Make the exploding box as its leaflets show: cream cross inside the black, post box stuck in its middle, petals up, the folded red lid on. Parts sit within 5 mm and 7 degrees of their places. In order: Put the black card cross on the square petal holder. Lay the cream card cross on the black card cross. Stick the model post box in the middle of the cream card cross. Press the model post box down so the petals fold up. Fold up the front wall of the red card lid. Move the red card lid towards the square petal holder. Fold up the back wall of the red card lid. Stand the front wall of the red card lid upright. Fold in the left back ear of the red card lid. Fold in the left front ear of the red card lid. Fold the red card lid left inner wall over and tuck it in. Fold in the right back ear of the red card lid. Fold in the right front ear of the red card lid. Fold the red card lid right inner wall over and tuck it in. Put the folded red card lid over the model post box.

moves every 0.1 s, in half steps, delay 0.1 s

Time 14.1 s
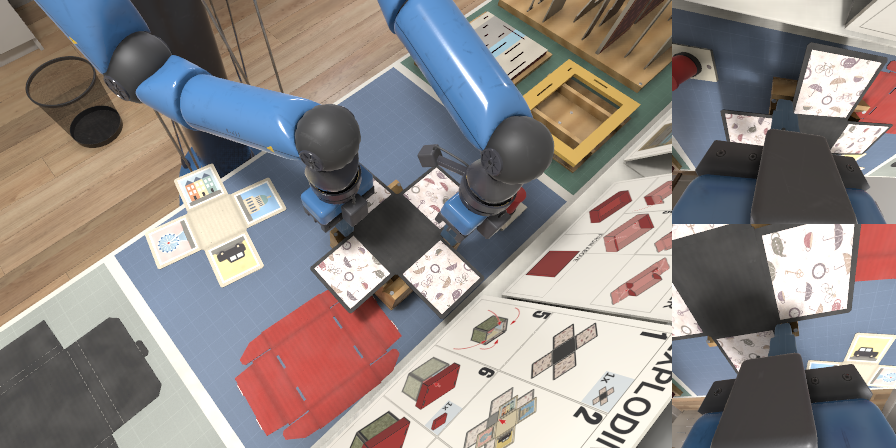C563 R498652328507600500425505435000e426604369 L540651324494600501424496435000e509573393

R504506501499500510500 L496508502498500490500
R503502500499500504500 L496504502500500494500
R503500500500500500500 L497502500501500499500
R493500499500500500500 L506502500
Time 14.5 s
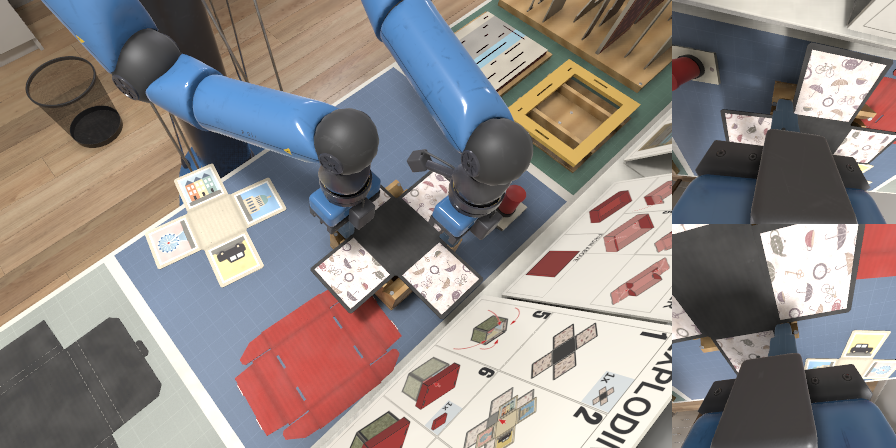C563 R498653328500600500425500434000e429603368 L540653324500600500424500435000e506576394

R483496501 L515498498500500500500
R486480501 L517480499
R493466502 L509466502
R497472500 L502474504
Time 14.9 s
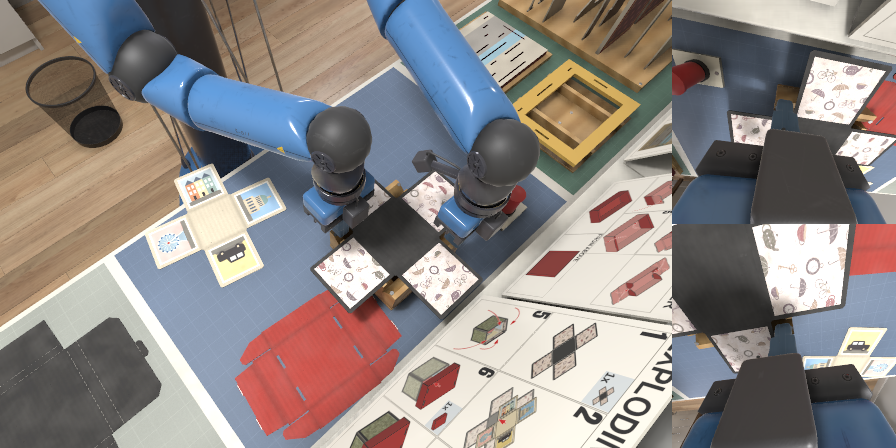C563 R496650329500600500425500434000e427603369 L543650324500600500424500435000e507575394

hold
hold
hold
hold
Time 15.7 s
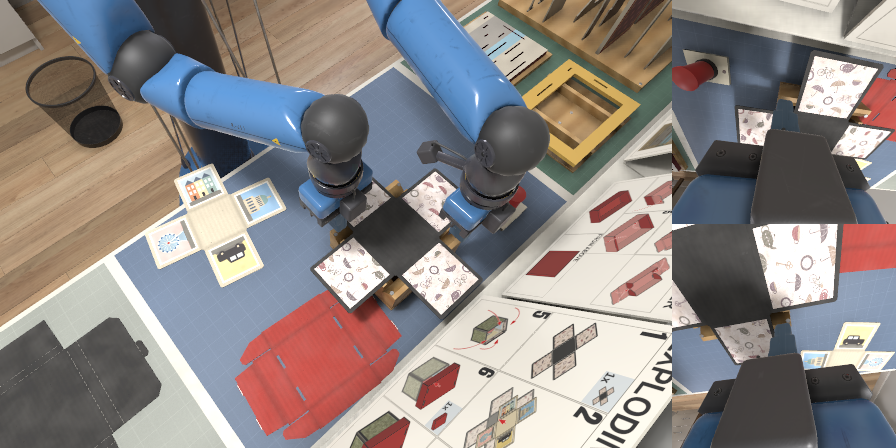C563 R491647330500600499423500436000e421607372 L547647326502600499424500435000e508580399

R407498538497510497540 L571490555493500493540
R405500539496510499540 L576492556493500493540
R406500537496508499540 L574496555493500493540
R406500537496508499540 L565510547493500493527
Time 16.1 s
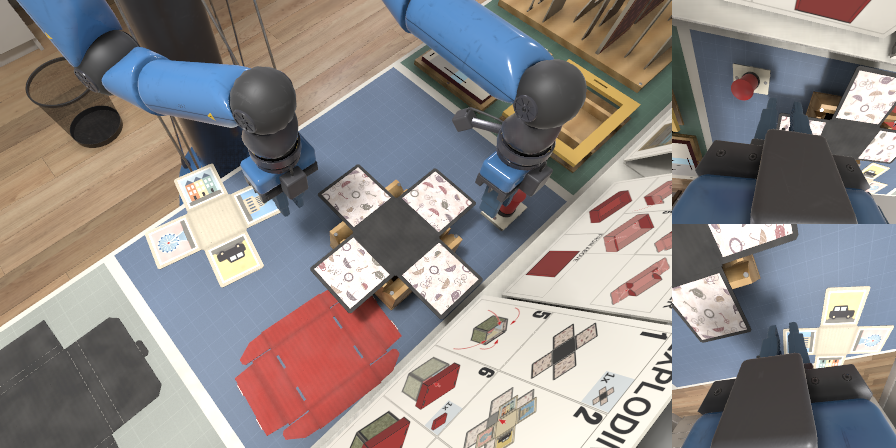C563 R471647339503600496419500441030e402612383 L562645338506600493424500435036e513586409

R406502537499510499540 L552520538495500493500
R406502537499510499540 L528514522
R406500537496510499527
R407502536496508499500
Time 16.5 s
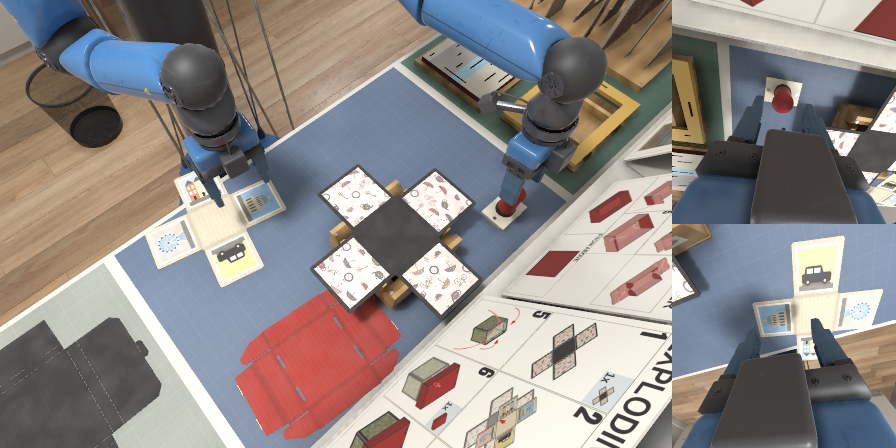C563 R450647347504600493415500447088e382611397 L572648345509599490424500435056e515588412

R413508535499508499500
R436528527501506501500 L500500500
R463550515506504505500
R483568507510502506500
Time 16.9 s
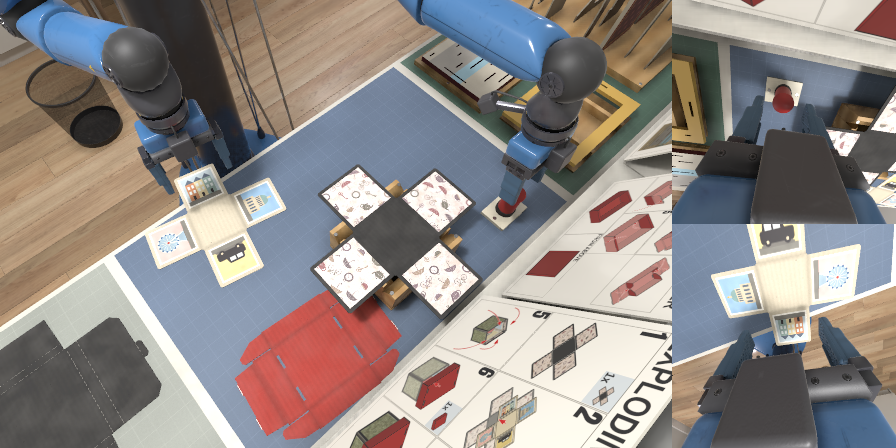C563 R433651353504600493413500451093e371607408 L571648345510599490424501435056e515588412

R496574502513500506500
R500548500509500505500
hold
R500500500
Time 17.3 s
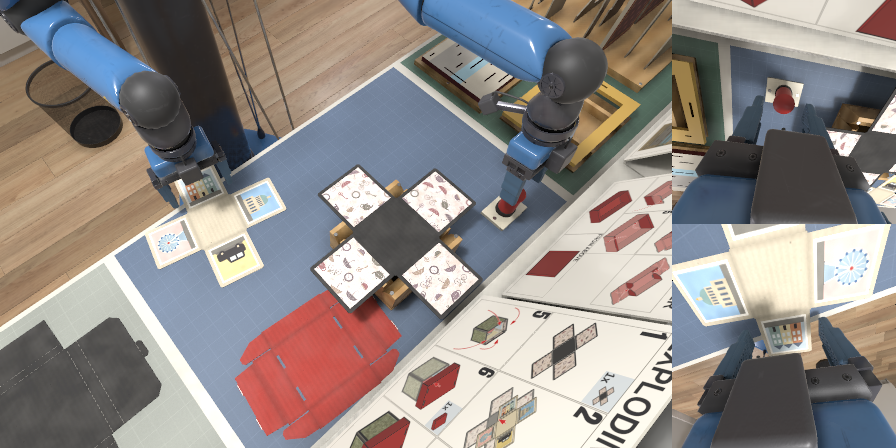C563 R432663354500600500412500452093e373608407 L572648345510599490424501435056e515588412

hold
hold
hold
R500512500 L501518499
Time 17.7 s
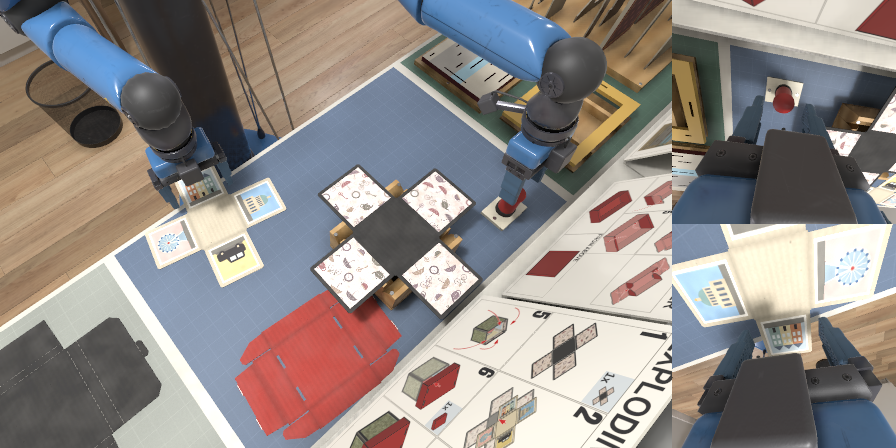C563 R432663354500600500412500452093e373608407 L571648345510599490424501435056e514588412

R500524500 L500534500
R499524501 L500538500
R500518500 L500532500
R499510501 L500520500
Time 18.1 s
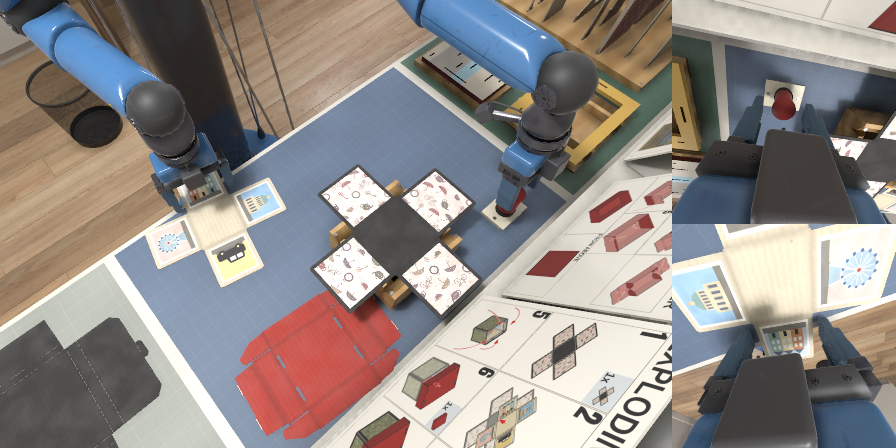C563 R432668354500600500412500452093e373608407 L572655345509599490424501435056e515587411

hold
hold
hold
R500502500500500500495 L499500501500500500495
hold
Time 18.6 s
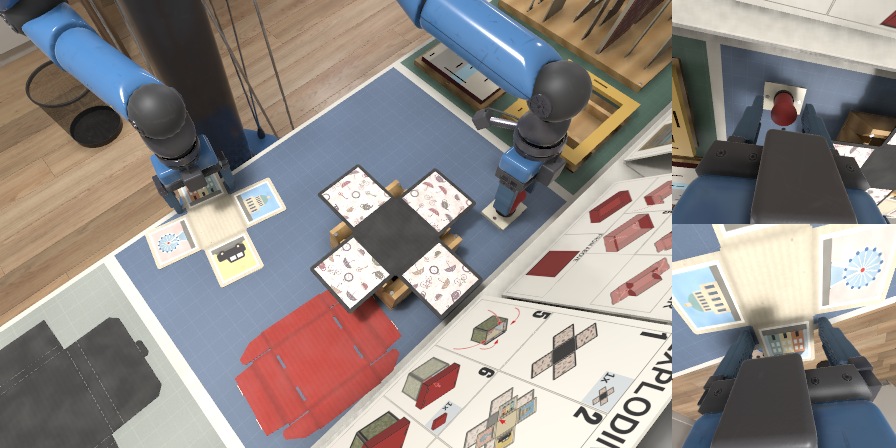C563 R432668354500600500412500452093e373608407 L572656345510599490424501435056e515587411

hold
hold
R500502500500500500495 L500498500500500500495
hold
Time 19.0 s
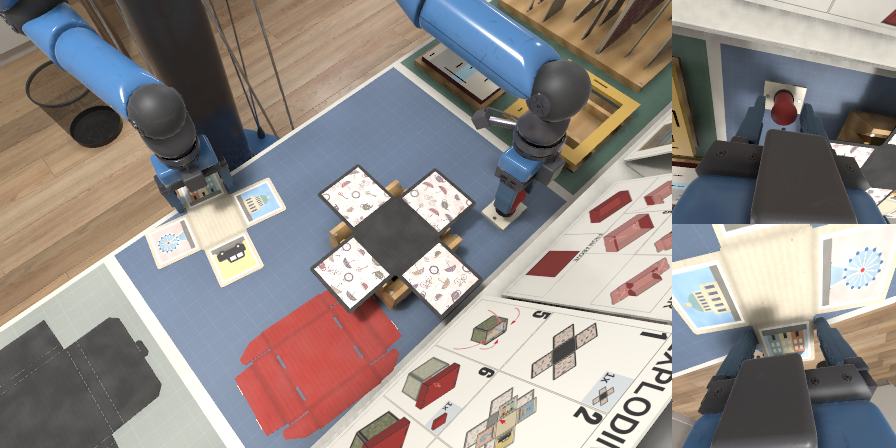C563 R432668354500600500412500452083e373608407 L571656345510599490424501435047e515587412

R499502501500500500495 L500500500500500500495
hold
R499502501500500500495 L501500499500500500495
hold
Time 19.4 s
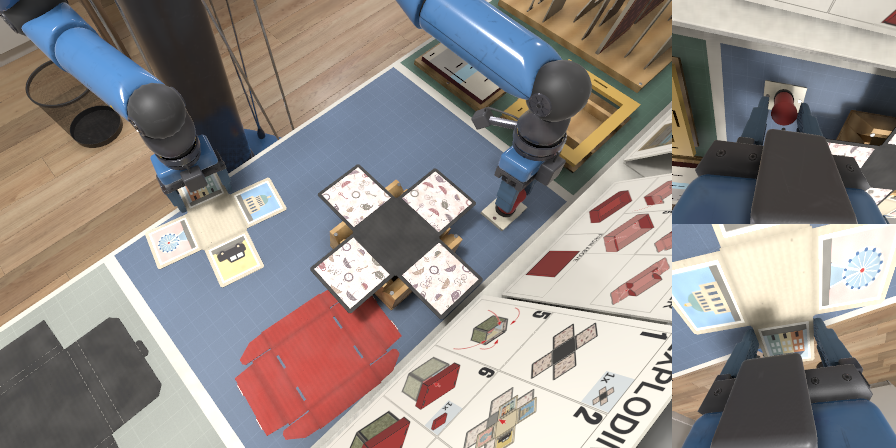C563 R432668354500600500412500452080e373608407 L572656345510599490424501435037e515587412

L500498500500500500495
hold
L499498501500500500495
hold
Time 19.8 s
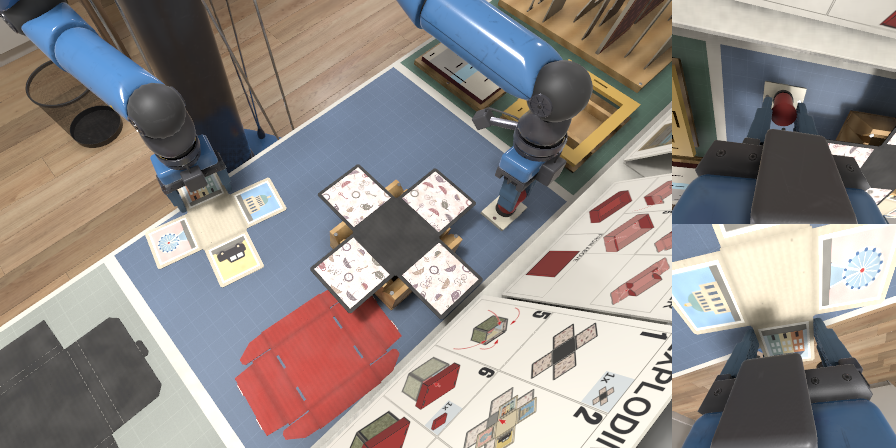C563 R432668354500600500412500452080e373608407 L572656345510599490424501435033e515587412

hold
hold
R500468500499500499500 L500472500
R500436500496500499500 L500444500
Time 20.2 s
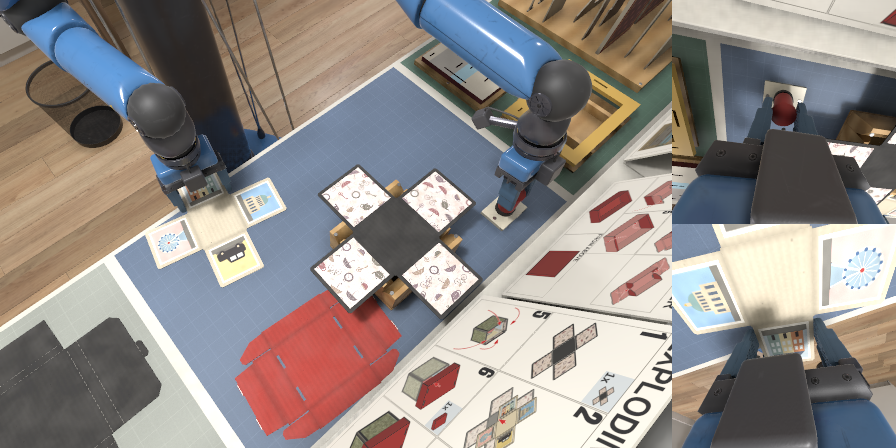C563 R432666354501600499412500452080e372607408 L572654345510599490424501435033e515588412

R501422499494500498500 L499432501
R504426498494500498500 L495438503
R517436496494498498500 L485454508
R538452491 L475472513
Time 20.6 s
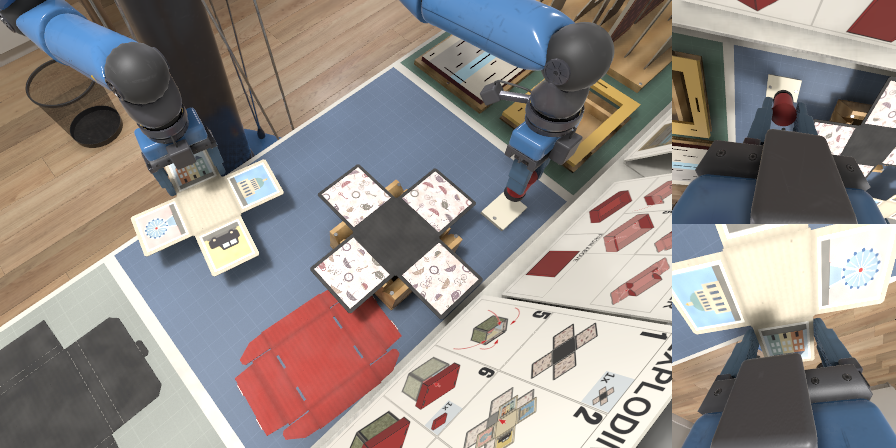C563 R434650353503600495413500451080e372608406 L570641346510599489424501435033e513589413

R567474484500494500500 L464488519
R589492480501492501500 L458496524
R601498480504492501500 L455500524
R601498480503492500500 L458500524
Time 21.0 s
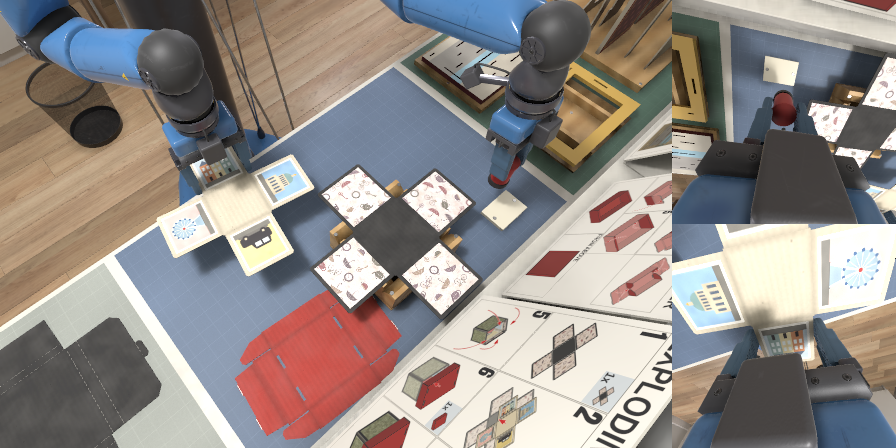C563 R452647349502600496415499447080e386612393 L561639350510599490424501435033e507596419

R601498480503492500500 L473500516
R599498481501492501500
R601498480501492501500
R601500480503492500500
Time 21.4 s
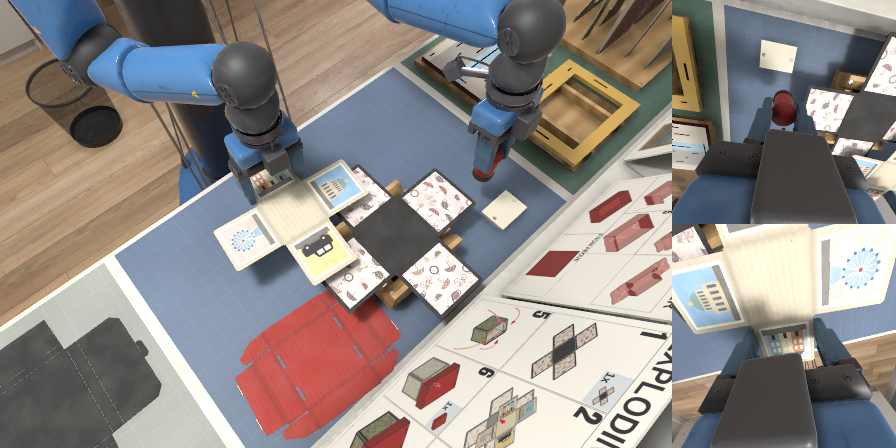C563 R474646345501600497419499442080e406611382 L557639353510599490424501435033e504598421

R601498480503492500500
R601498480501492499500 L500500500
R601498480501492499500
R595500480501492501500
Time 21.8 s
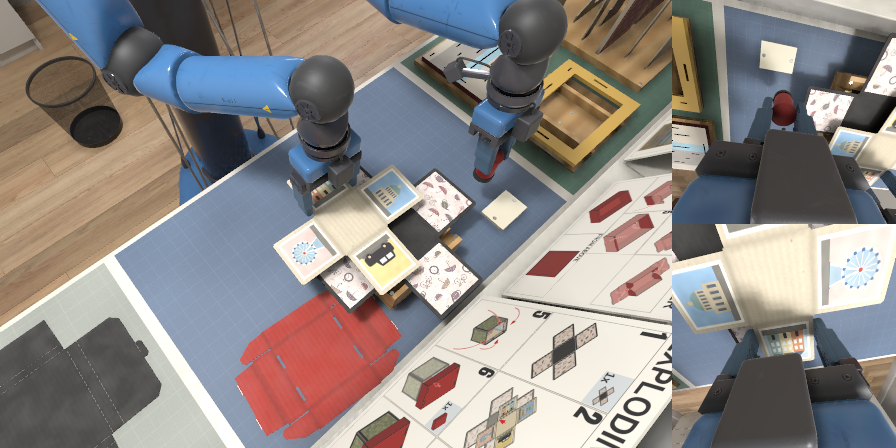C563 R497646340500600499422500437080e426605374 L558639352510599490424501435033e505598421

R576510484501494501500
R552522490501496499500
R525530496500496497500
R507528498
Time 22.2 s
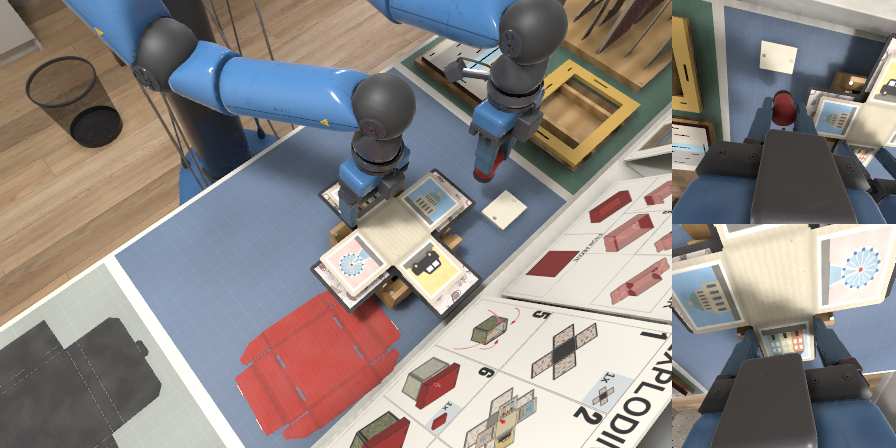C563 R509651338499600500425500434080e436599370 L558640352509599490424500435033e505598421

R497516500
hold
R500500500
hold
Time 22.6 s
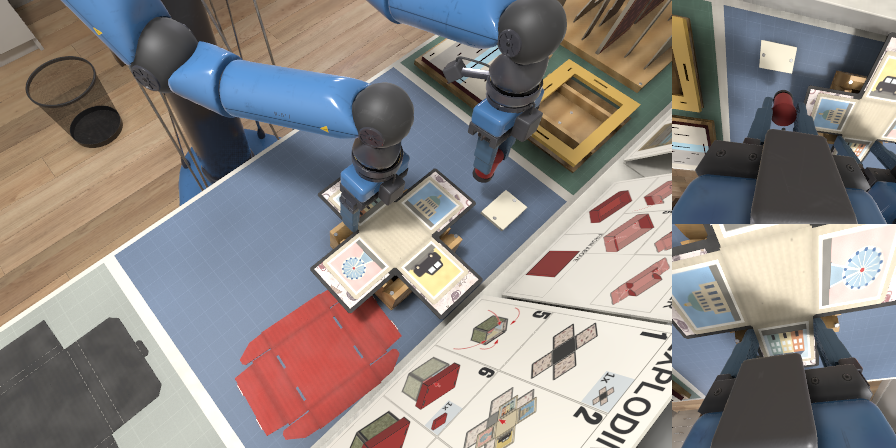C563 R509653338500600500425500434080e436600370 L558639352509599490424501435033e505598421

hold
hold
hold
R500500500500500500514 L500498500500500500490
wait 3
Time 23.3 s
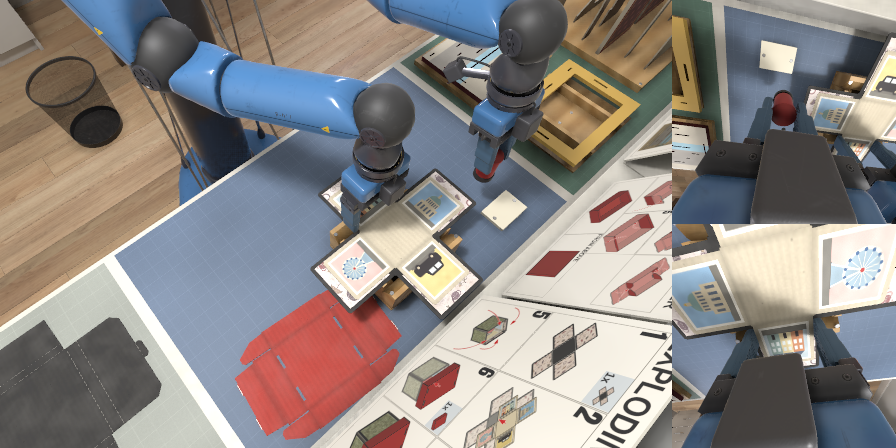C563 R509653338500600500425500434080e436600370 L558639352509599490424501435033e505598421

hold
L499500501
R497496500
R497476500
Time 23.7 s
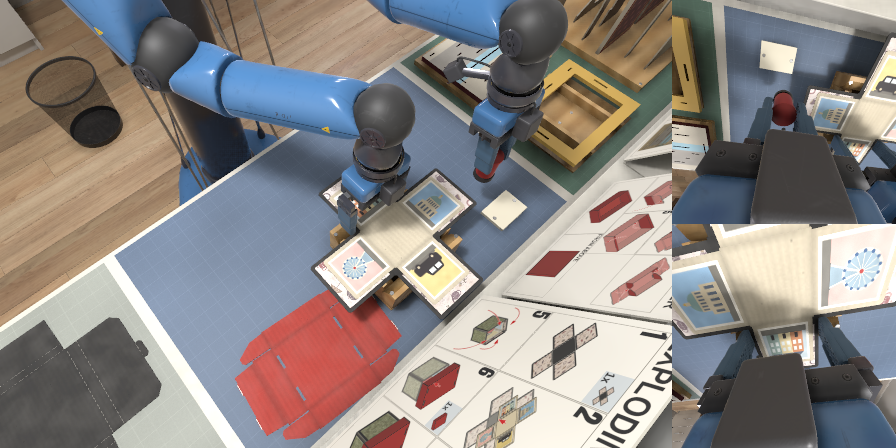C563 R509653338500600500425500434094e436600370 L558639352509599490424501435032e505598421

R496458496
R477462477497500497500
R455476457494500495500 L494498495
R437488442493500493500 L466498475
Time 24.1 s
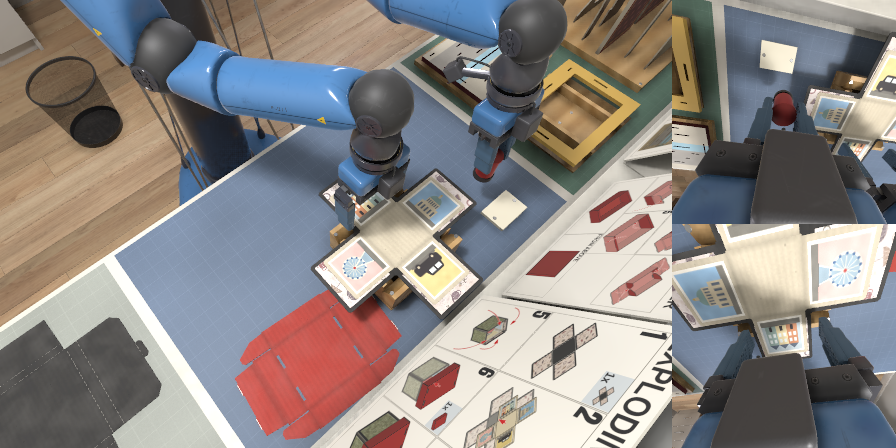C563 R506646334502600498425500434094e432601369 L558639352509599490424500435032e504598420

R428494434491500492500 L435498456
R428498442491496492500 L420500445
R436500454491488492500 L419500444
R452500473490474491500 L422498447
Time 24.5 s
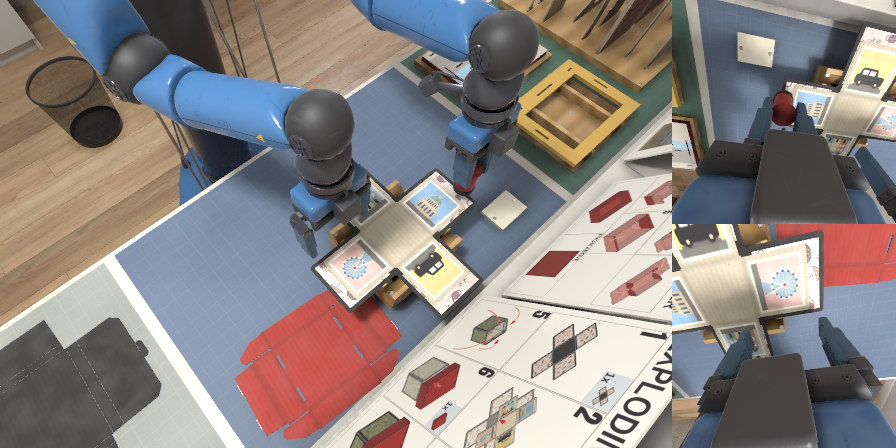C563 R491644322508599492427501432094e420606370 L544639343510599490424501435032e498597416

R467502489491462489500 L423500448
R472504499492456491500 L422500447
R470504500492456491500 L426500448
R470504500494456489500 L442506460
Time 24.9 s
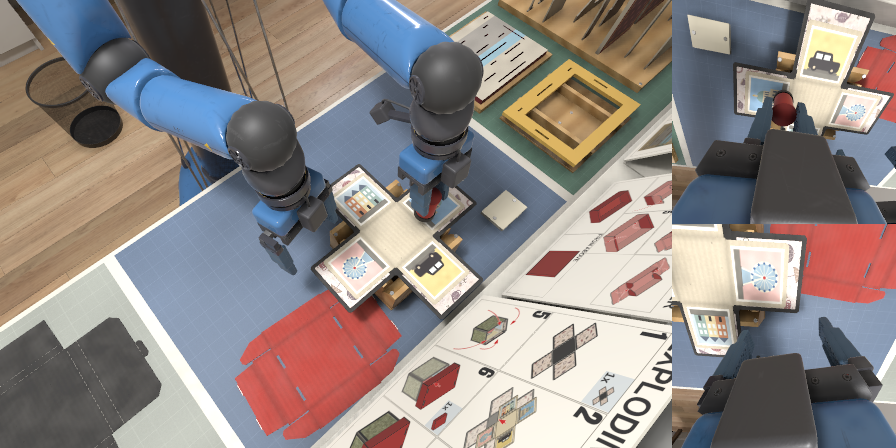C563 R483645319519598490449501414094e411609374 L527639331510599490424501435032e493595410

R469504502494456489500 L460512473
R469504502492456488500 L479510487
R470504503491456489500
R470502503492456491500
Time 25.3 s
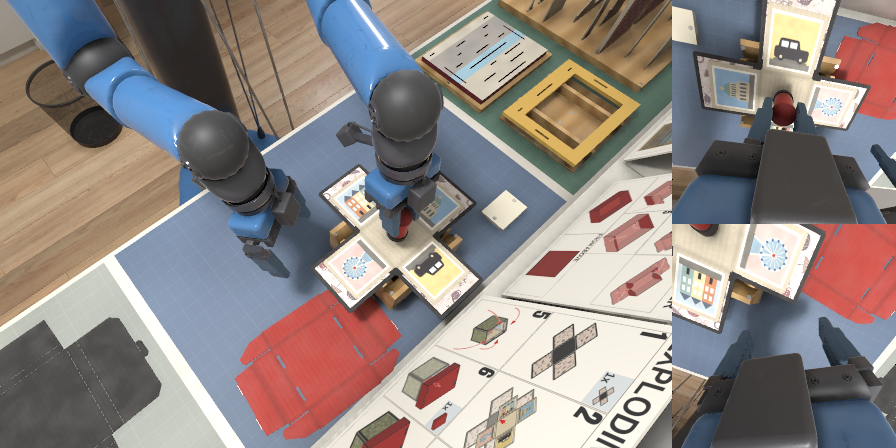C563 R476646319530595493481499402094e403611379 L519641326510599490424501435032e491594408

R469502505494456489500
R468504503494456489500
R469504502491456489500
R468504503492456491500
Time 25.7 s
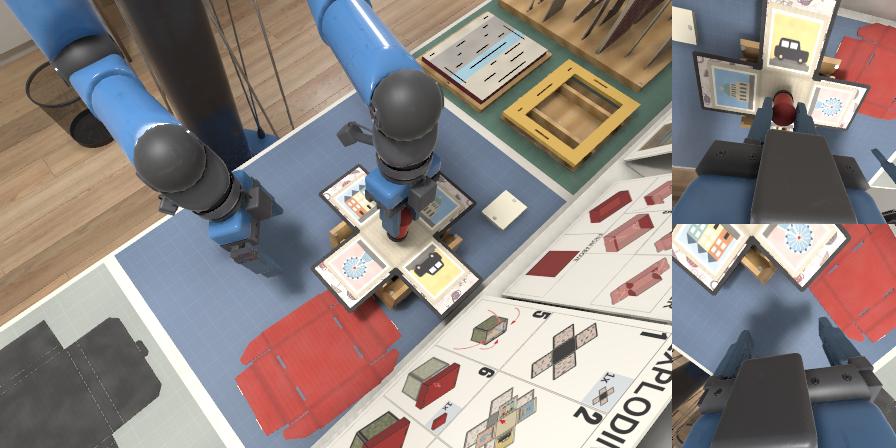C563 R469647320539592500515493401094e398612382 L519641326509599490424500435032e491594408

R469504505494456489500
R468504506494456489500
R466504505492456491500
R468504503492456491500
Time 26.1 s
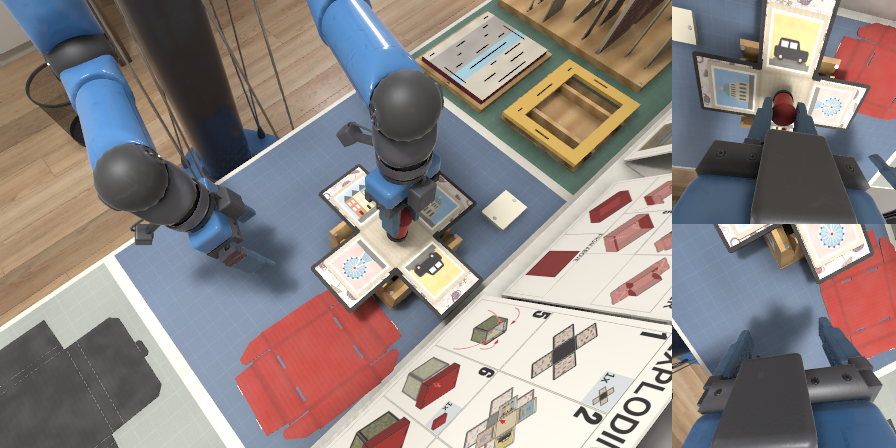C563 R462647321545589509546486412094e396612384 L519641326509599490424500435032e491594408

R469504505494458489500
R480502504495474493500
hold
hold
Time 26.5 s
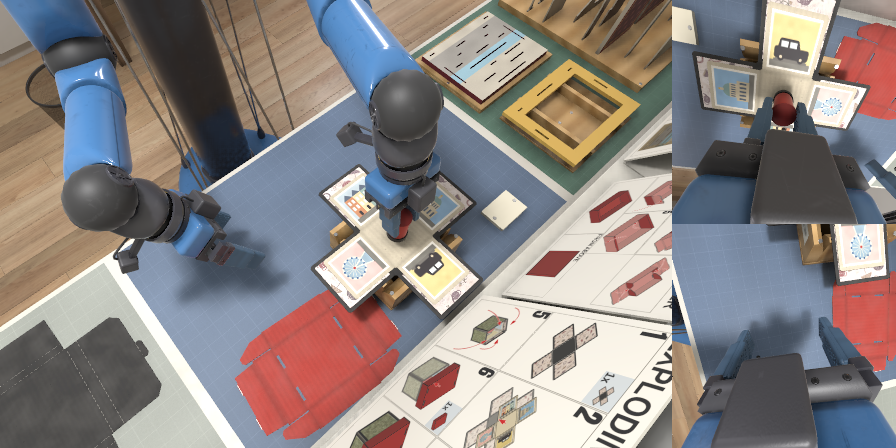C563 R457648322548586517564479426094e396612384 L519641326509599490424501435032e491594408

hold
R500498500500500500460 L500502503
R499498499500500500460 L500508503
R499500499500500500460 L499510501
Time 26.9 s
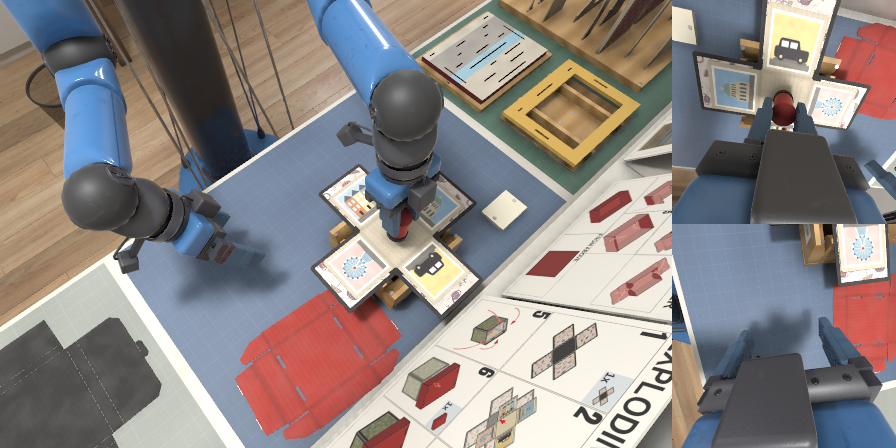C563 R457648322547586517564479427093e396612383 L519642326509599490424501435032e491594408

R500500500500500500460 L500508500
R501500501500500500460 L500506500
R500500500500500500460
R500500500500500500460
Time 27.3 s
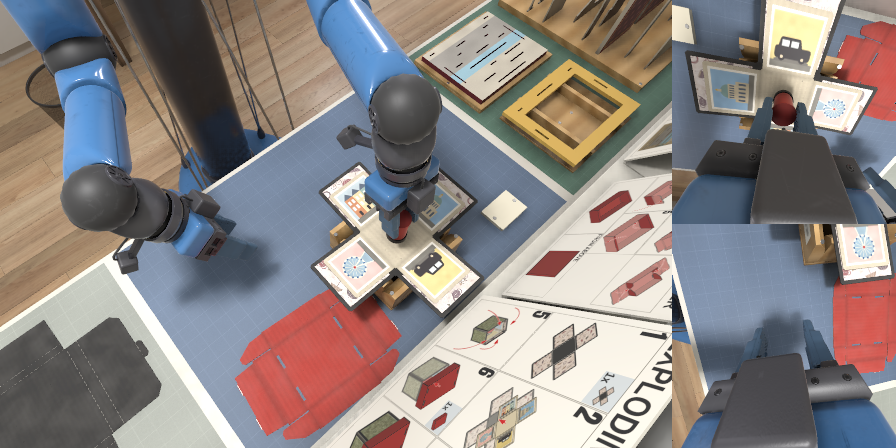C563 R457648322547586517564479427038e396612383 L519643326509599490424501435032e491594408

R500500500500500500469
hold
hold
hold
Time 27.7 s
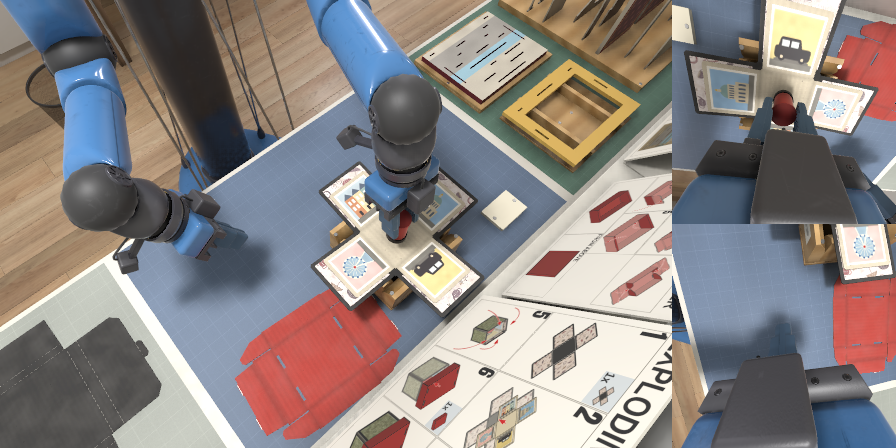C563 R457648322547586517564479427000e396612384 L519643326509599490424501435032e491594408

L500502500500500500512
hold
hold
L500500500
R500498500
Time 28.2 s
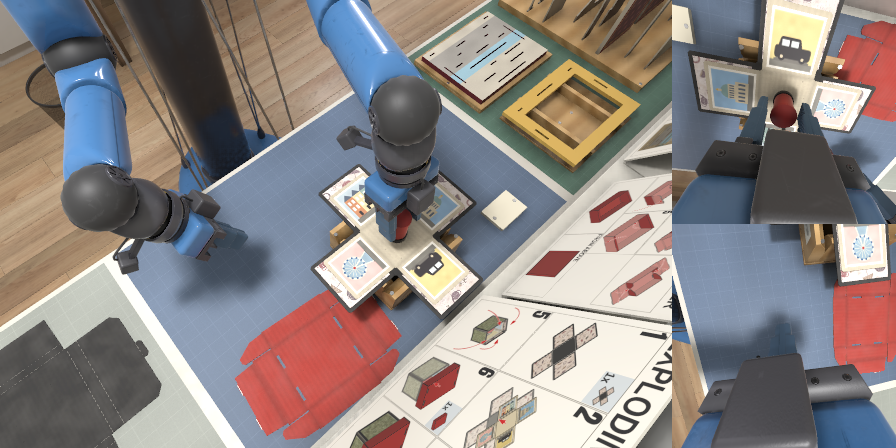C563 R457648322547586517564479427000e396612384 L519644326509599490424501435044e491594408

hold
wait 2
L500492500
L500476500
L499464501501500501500
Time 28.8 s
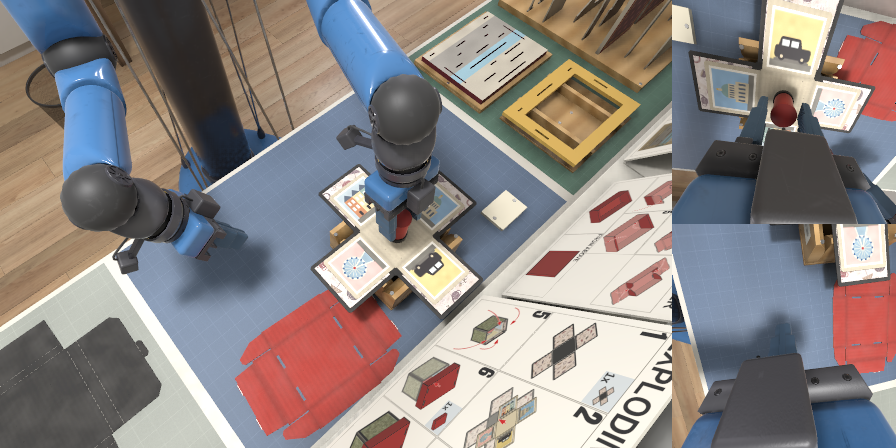C563 R457648322547586517564479427000e396612383 L519642326509599490424501435044e491594408

L499462501504500504500
L497472500504500504500
hold
L499498501
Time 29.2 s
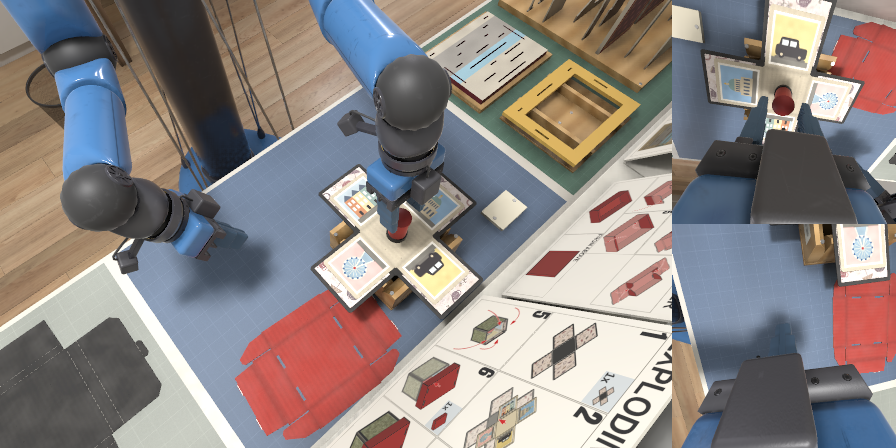C563 R457648322547586517564479427000e396612383 L519636326507599492424500435044e491593406

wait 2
L500500500500500500460
L500500500500500500460
L500498500500500500460
hold
